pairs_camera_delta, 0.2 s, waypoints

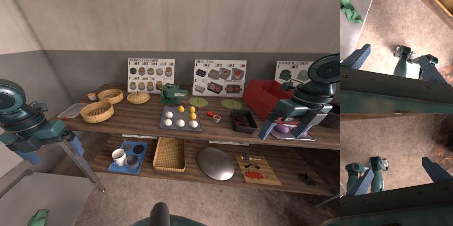R 362 70 372, 0 82 57, 100 -4 6, 110. L -349 134 356, 1 82 57, 97 -15 19, 110. Base. Head -4 35. Camera 445, 0 -82 -57

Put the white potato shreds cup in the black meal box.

R: position x=-1 y=+0 z=+0 rotation rx=+0.0 ry=+0.0 rz=-0.1 | L: position x=+0 y=+0 z=+0 rotation rx=+0.0 ry=+0.0 rz=+0.0 | base forward=+11 left=+19 turn_left=-1.8
